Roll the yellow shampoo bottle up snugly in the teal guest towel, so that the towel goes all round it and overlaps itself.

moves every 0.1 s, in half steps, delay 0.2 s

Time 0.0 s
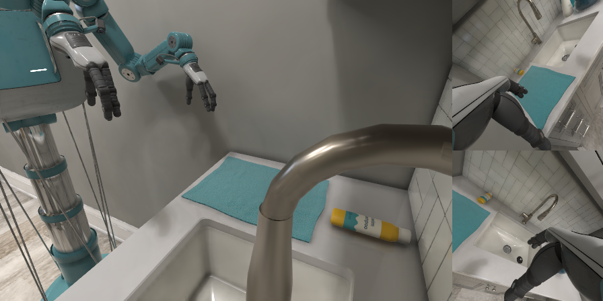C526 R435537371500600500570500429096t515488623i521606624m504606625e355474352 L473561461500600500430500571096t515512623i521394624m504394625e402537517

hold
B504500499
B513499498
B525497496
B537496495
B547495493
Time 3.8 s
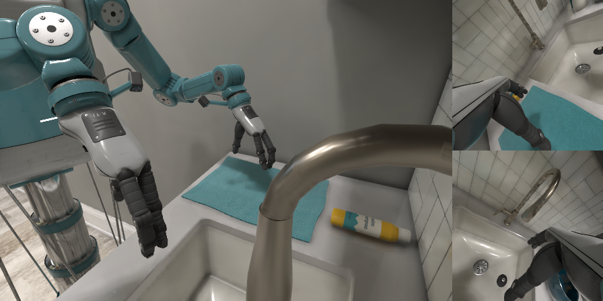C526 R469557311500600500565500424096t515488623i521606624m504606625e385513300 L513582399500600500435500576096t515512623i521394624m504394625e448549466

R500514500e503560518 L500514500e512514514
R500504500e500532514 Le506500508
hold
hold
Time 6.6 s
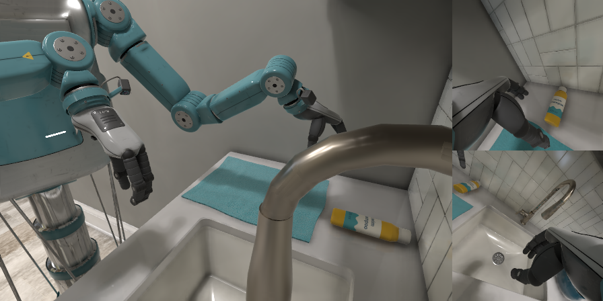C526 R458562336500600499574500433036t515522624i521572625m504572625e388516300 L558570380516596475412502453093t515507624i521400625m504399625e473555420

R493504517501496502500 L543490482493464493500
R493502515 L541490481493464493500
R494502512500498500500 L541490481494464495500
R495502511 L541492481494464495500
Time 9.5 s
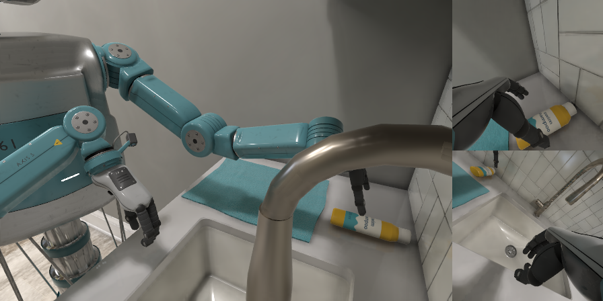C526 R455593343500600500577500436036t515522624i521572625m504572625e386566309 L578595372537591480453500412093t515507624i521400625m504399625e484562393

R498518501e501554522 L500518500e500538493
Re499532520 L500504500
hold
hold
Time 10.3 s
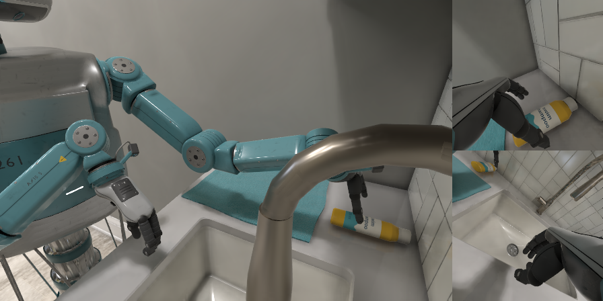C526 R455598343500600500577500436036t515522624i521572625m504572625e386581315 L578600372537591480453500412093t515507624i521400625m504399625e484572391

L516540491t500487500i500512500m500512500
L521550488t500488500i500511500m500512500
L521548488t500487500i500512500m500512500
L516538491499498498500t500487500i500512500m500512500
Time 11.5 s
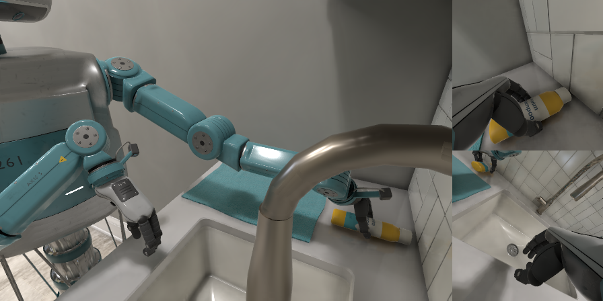C526 R455598343500600500577500436036t515522624i521572625m504572625e386581315 L583613368538590480454500411046t516483624i521422625m504422625e489562389

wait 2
L495478506
L486456512500502500500
L476448522500512500500
L466454531502522499500
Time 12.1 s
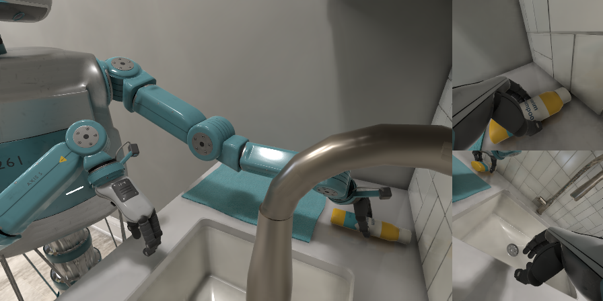C526 R455598343500600500577500436036t515522624i521572625m504572625e386581315 L583612369537591481454500411045t515483624i521423625m504423625e488564389

L463464541500528497500
L461476545500534497500
L460484548502538499500
L457486547502540499500
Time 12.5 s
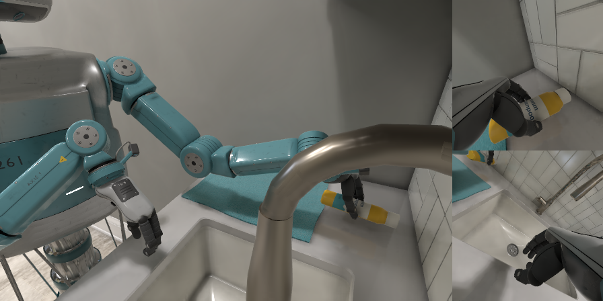C526 R455598343500600500577500436036t515522624i521572625m504572625e386581315 L576603375535590476442501419045t515483624i521423625m504423625e480580397

L459484546500540497500
L459486546500538497500
L459486546502538499500
L456488545502538499500
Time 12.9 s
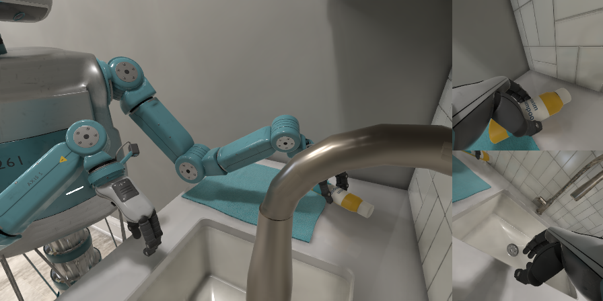C526 R455598343500600500577500436036t515522624i521572625m504572625e386581315 L567600385528590467421502439045t515483624i520423625m504423625e473591410

L455490544502538499500
L452494543500538500500
L449496543501540502500e472508568
L447498542501540502500e471506567
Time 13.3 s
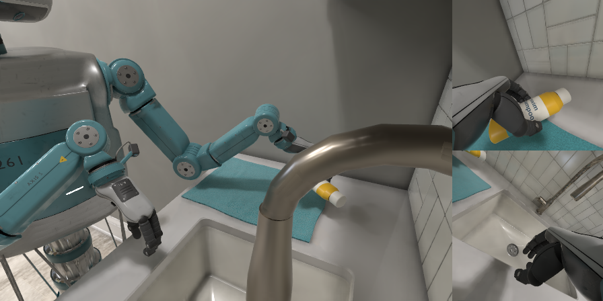C526 R455598343500600500577500436036t515522624i521572625m504572625e386581315 L557598395519590462407504464045t515483624i520423625m504423625e468597424

L444502539501538502500e470506558
L442504539500538503500
L439506538500538503500
L437508539500538503500
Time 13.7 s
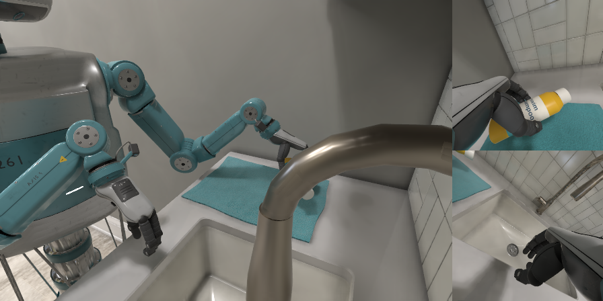C526 R455599343500600500577500436036t515522624i521572625m504572625e386581315 L545598404507591459400504493045t515483624i520423625m504423625e461598438

L436512538501538504500
L435512536501540504500
L436512535501538504500
L438514534501536504500
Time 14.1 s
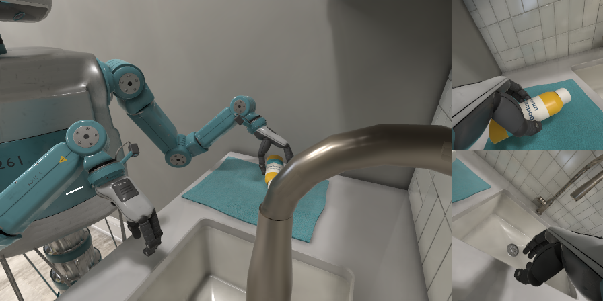C526 R455598343500600500577500436036t515522624i521572625m504572625e386581315 L531600412493591459402502521045t515483624i520423625m504423625e453599448

L451526527500530503500
L470540516500518503500
L487546506500508503500
L497542502
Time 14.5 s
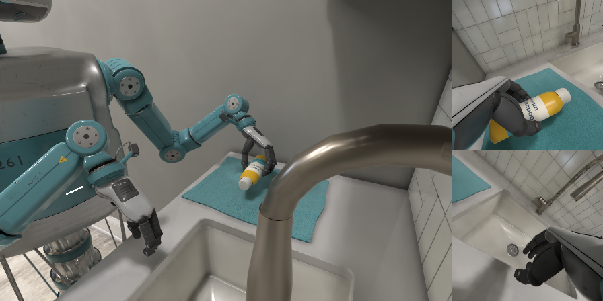C526 R455598343500600500577500436036t515522624i521572625m504572625e386581315 L518603419481591463411501546045t515483624i520423625m504423625e446598455

L500528500
L500512500
hold
Lt502469492i500522495m501511497
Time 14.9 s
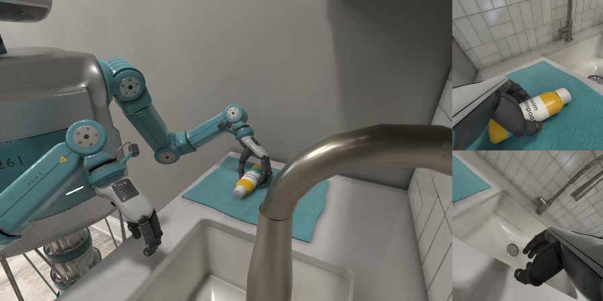C526 R455598343500600500577500436036t515522624i521572625m504572625e386581315 L516612420479591463413500549045t515483624i520423625m504423625e442600454

hold
Lt502473494i500518496m500509498
Lt501488498i500507499m500502499
Lt500503500i500496500m500494500
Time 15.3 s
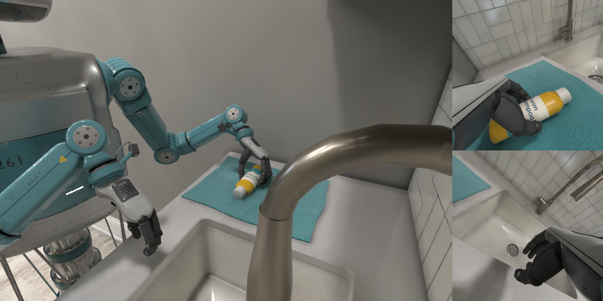C526 R455598343500600500577500436036t515522624i521572625m504572625e386581315 L516612420479591463413500549045t515483624i521423625m504424625e442600454

Lt500507500i500493500m500492500
Lt500508500i500493500m500493500
Lt500507500
Lt500502500i500498500m500499500
hold
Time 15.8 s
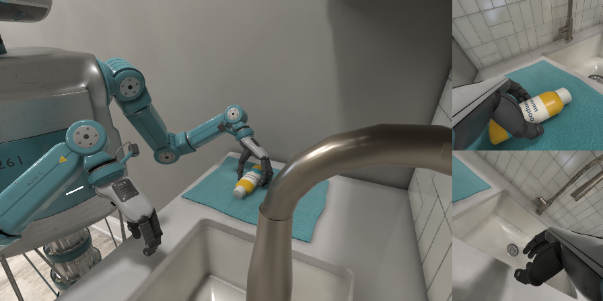C526 R455598343500600500577500436036t515522624i521572625m504572625e386581315 L516612420479591463413500549060t515490624i521416625m504416625e442600454

Li500501500
hold
L500488500
L500468500
L498446490502502499500
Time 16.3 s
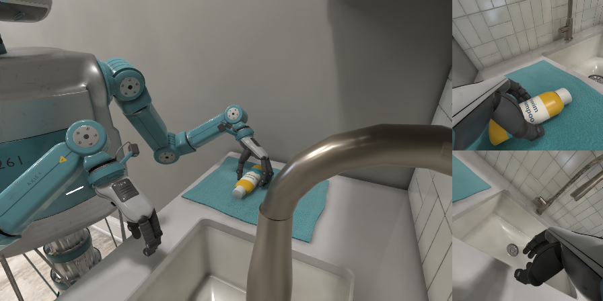C526 R455598343500600500577500436036t515522624i521572625m504572625e386581315 L516612420479591463413500549061t515491624i521416625m504415625e442600454

L493432473505504497500e532492500
L488444448510506493500
L481472421513510491500
L478490403515514487500
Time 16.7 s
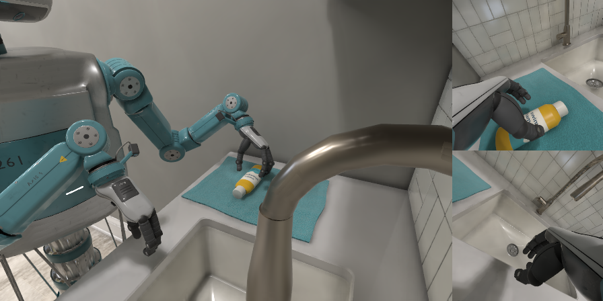C526 R455598343500600500577500436036t515522624i521572625m504572625e386581315 L515600416480592466414500551061t515491624i521416625m504415625e447598455

L476498400515514487500
L476498400515514487500
L477498401515514487500
L477498401515514487500
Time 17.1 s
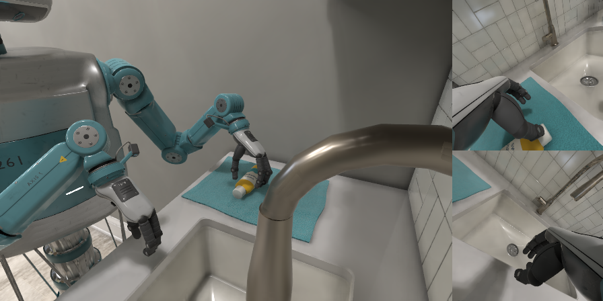C526 R455598343500600500577500436036t515522624i521572625m504572625e386581315 L510598396486597479419501559061t515491624i521416625m504415625e451598452

L477498401516514489500e545496449
L478498406515512490500e545496442
L478498413514512488500e540494442
L482500429510510490500
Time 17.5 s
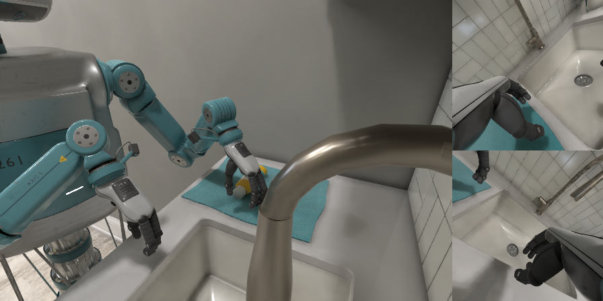C526 R455598343500600500577500436036t515522624i521572625m504572625e386581315 L506598375494600493426500567061t515491624i521416625m504415625e460597443

L487500450507508495500
L493500473503504498500
L498500490
hold
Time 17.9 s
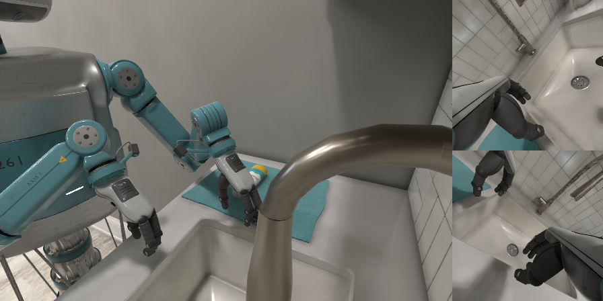C526 R455598343500600500577500436036t515522624i521572625m504572625e386581315 L503598362500600500430500571061t515491624i521416625m504415625e467596432

hold
hold
B500500504
B500501513
B501502525
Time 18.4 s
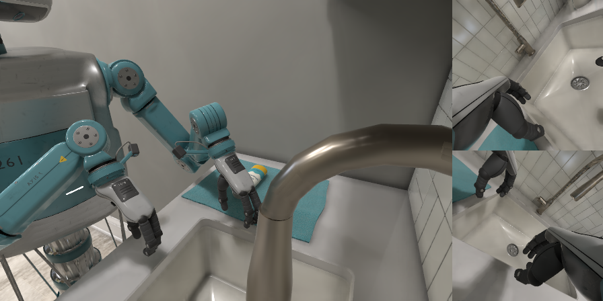C526 R455598343500600500577500436036t515522624i521572625m504572625e386581315 L503598362500600500430500571061t515491624i521416625m504415625e468596431

B501503537
B501504548
B501505557
B501506564
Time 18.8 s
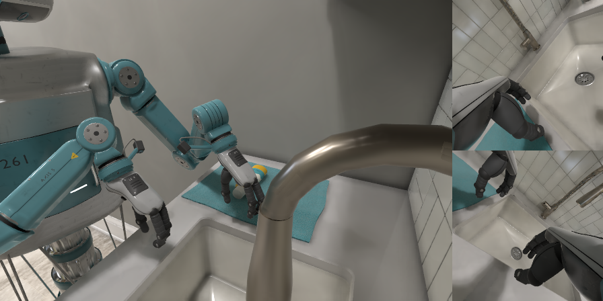C526 R459598349500600500581500441036t515522624i521572625m504572625e393581316 L505598371500600500425500566061t515491624i521416625m504415625e465596438

B502506570
B502506573
B502506574
B501506573
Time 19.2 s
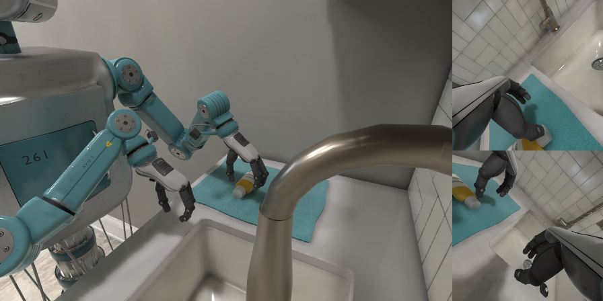C526 R468598368500600500591500458036t515522624i521572625m504572625e410581323 L509598399500600500414500550061t515491624i521416625m504415625e457596457

B501506570
B501505565
B502505557
L499500498 B501504548
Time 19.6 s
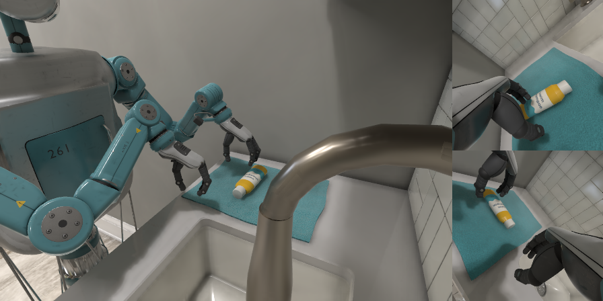C526 R474598392500600500598500480036t515522624i521572625m504572625e427581334 L507598431500600500404500529061t515491624i521416625m504415625e443596476

B501503537
B501502526
B500501513
hold
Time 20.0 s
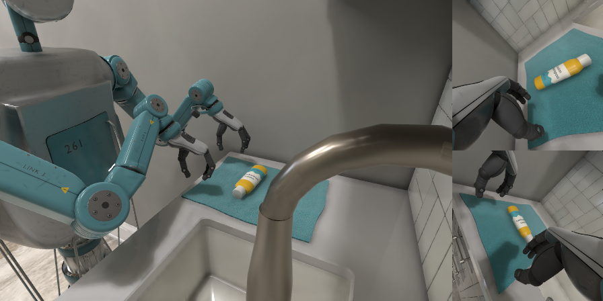C526 R475598408500600500600500495036t515522624i521572625m504572625e437581344 L501598452500600500401500514061t515491624i521416625m504415625e431596486

hold
hold
hold
hold
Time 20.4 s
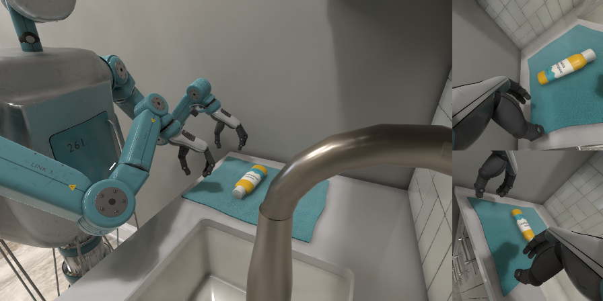C526 R474598411500600500600500498036t515522624i521572625m504572625e438581346 L499598455500600500401500512061t515491624i521416625m504415625e429596488

hold
R500512500e504496492 L500512503t500497500i500503500m500503500
R500526503e509492484 L501528504t500491500i500508500m500508500
R501540504e509492481 L499542506t500497500i500504500m500505500
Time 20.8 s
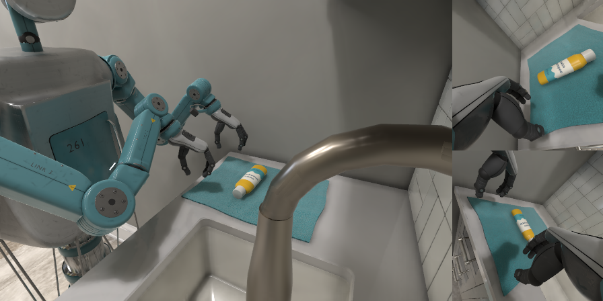C526 R474599411500600500600500498036t515522624i521572625m504572625e438581346 L499598455500600500401500512061t515491624i521416625m504415625e429596488

R501546504e507494483 L499548506t501492500i500505500
R500544503e509492484 L499544506t500499500m500502500
R500534503e508490487 L500536503t500496500i500505500m500505500
R500524500e508490490 L500528503t500496500i500505500
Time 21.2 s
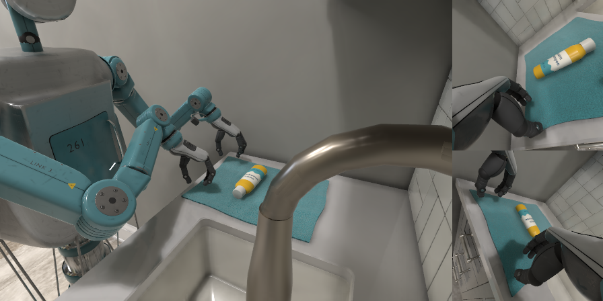C526 R474607411500600500600500497036t515522624i521572625m504572625e440579342 L499607456500600500401500512048t515484624i521422626m504421625e423598488

R500518500e506492491 L501520502m500505500
R500516500e505492494 L500516500t500496500i500503500m500501500
R500514500e505494494 L500512500t501486498i499510498m500505499
L500508500t500498500i500502500m500501500
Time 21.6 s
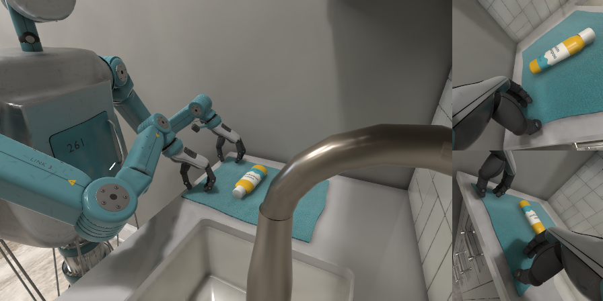C526 R474613412500600500600500498036t515522624i521572625m504572625e442577340 L499613457500600500401500512039t515480624i521427626m504427625e419599488

Lt500502500i500498500
L500500500500502500500
Lt499505500i500496500
Li500497500m500499500
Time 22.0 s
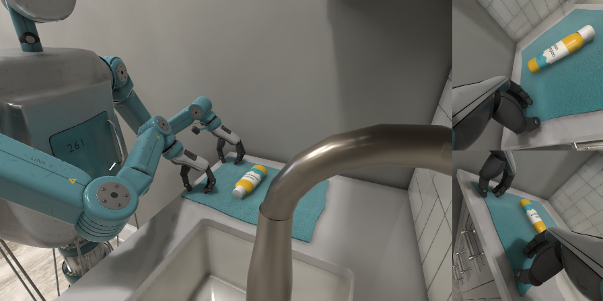C526 R474614412500600500600500497036t515522624i521572625m504572625e442576340 L499614457500600500401500512033t516476624i521430625m504428625e418599488

R500502500 L500502500t500501500
Lt500499500
R500504500 L500504500
Rt500500501 Lt500495500i500502500m500501500
R500504500 L500504500t501492499i500505500m500503500
L500506500
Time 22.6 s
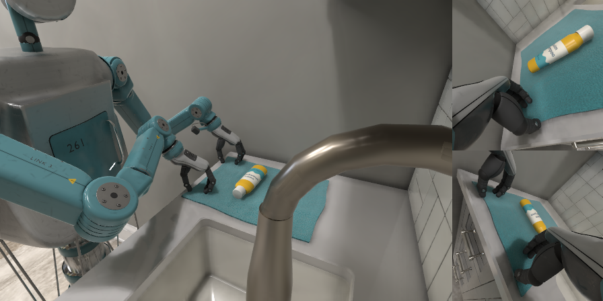C526 R474614412500600500600500498036t515522624i521572625m504572625e442576340 L499614457500600500401500513037t515479624i521428625m504428625e418599488

R500506500i500501501m500500501 Lm500503500
Rt499499500 Lt500499500m500502500
Lt499501500
Lt499502501
hold
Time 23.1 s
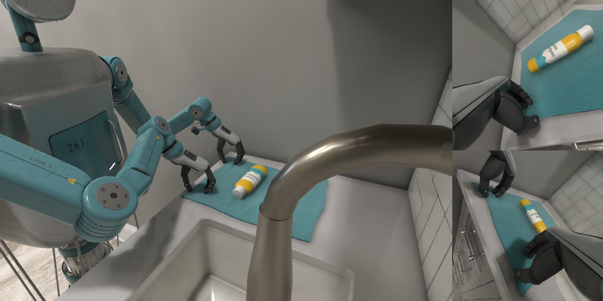C526 R474614412500600500600500497035t515522625i521572626m504572626e442576340 L500614457501600500401501513027t515473624i521432625m504431625e417599488

Rt500503500i500496500m500497500 Lt500499500m500501500
R500504500t500506500i500493500m500494500 Lt501489497i500507498m500505499
Lt502480494i499513496m500508498
Rt500506500i500493500m500494500 Lt502476491i499516495m500509497
Rt500505500i500493500m500494500 L500506500t501482493i499513496m500507498
Rt500505500i500492500m500494500 Lt501487495m500505499
Rt500505500i500492499m500494500 Li500511497m500505499
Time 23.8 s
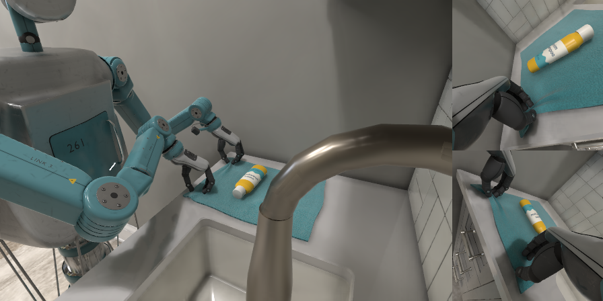C526 R475614412500600500600500497024t515527625i521566626m504566626e442576340 L499615457500600500401500513005t517459620i520441623m504438623e417599488

Rt500505500i500491499m500494500 L498506501t501486495i500512497m500506499
Rt500505500i500492499m500494500 L498506501t502485494i500513496m500507498
R499506498t500506499i500493499m500494499 Lt501484493i500513495
Rt499506499i500493499m500493499 L498506501t502482493i500514495m501508498
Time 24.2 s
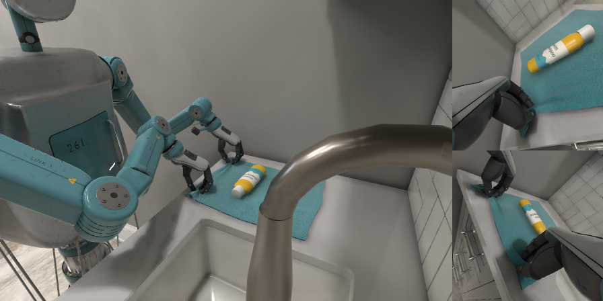C526 R474614412500600500600500498011t515533625i521558626m504560626e442576340 L500615457501600500401501513003t517459621i520442623m504440623e417599488

Rt499506499i500493498m500493499
Rt499501499i500497499m500496499
Rt500513496i499491496m500495497 L500506500t501481492i499515494m500508497
Rt501523491i498484493m500492495 Li499516494m500509497
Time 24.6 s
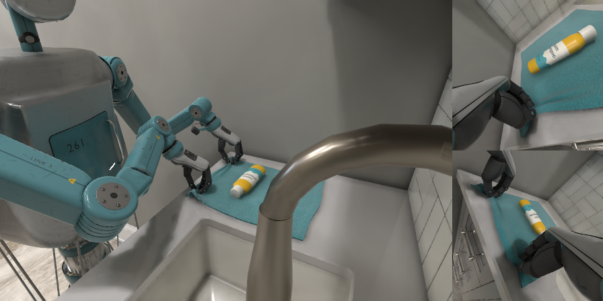C526 R475614412500600500600500498004t516535625i522553626m504555626e442576340 L499614457501600500401501513002t517458622i521442624m505441624e417599488

Rt503531486i497479490m501489494 L500504500
Lt501480491
Rt503530487 L498506501i498516493m500509496
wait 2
Li499517493
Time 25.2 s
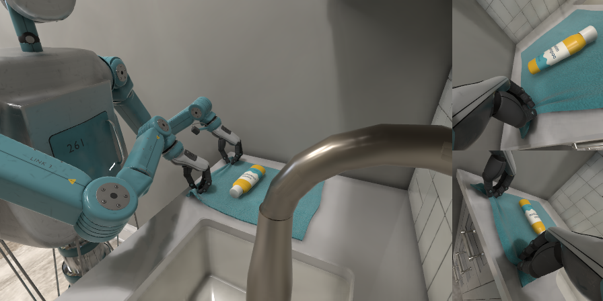C526 R474614412500600500600500497002t517536624i523552626m505555626e442576340 L499614457500600500401500513002t518459622i522442625m504442625e418599488

R500502500 L501502502t501479490
R503486498e512482496 L504488499
R508470497e524464493 L508472497m501509496
R508464497e526456492 L509462496t501478490
R505468497e523460494 L508468497
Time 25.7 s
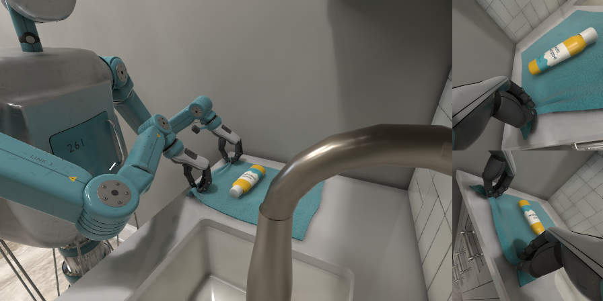C526 R475612411500600500600500497002t517537625i523552626m505555626e443575339 L500612456500600500401500513002t518459622i522443625m504443624e419599488

R503482498e514476495 L503482498
R502494499 L502494499
hold
hold
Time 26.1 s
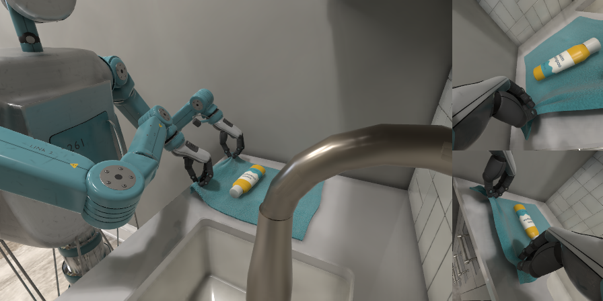C526 R476607411500600500600500498002t517537625i523552626m505555626e448567338 L501607456500600500401500513002t518459622i522443625m504443625e424598488

R509482499499498496500e509478496 L505482494499498496500
R519462496501498492500e519458492 L512462486500498493500
R536448485500500490500e526438482 L530446477499500491500
R549442473500500490500e525434473 L547440470498500490500m500509496
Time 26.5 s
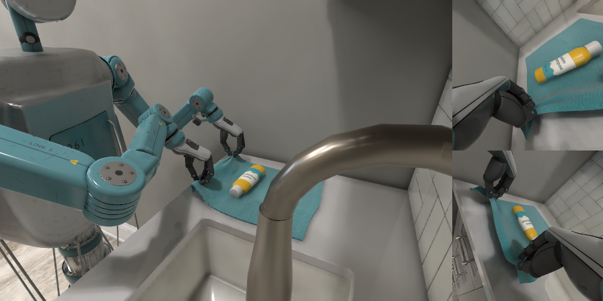C526 R477604411502600500600498498002t517537625i523552626m505555626e449566338 L502604455502600500401502512002t518459622i522443625m504443625e424598487

R564448465500500490500e516448464 L564446465499500488500
R572462459500500490500e506466464 L572462459500500490500
R579484457e501482463 L578484455i498517493
R583506454500500500500e498494465 L581506455499500498500
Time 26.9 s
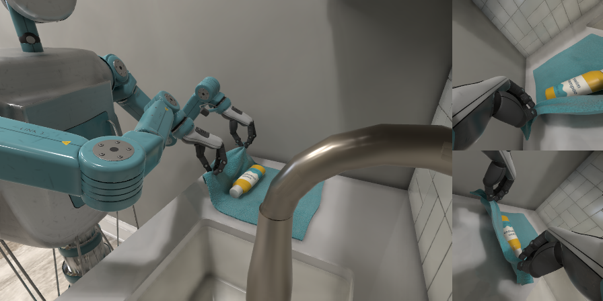C526 R489593405509600500600491498002t517537624i523552626m505555626e453553333 L513593448509600499401509512001t518459622i522443625m504443625e437594483

R576534459500500507500e497506478 L576532459499500506500
R565550467501500512500 L566552466501500512500t500477490i497517492
R543558477501500512500 L544560476501500512500
R525556487500500510500 L525558487500500510500i497518492
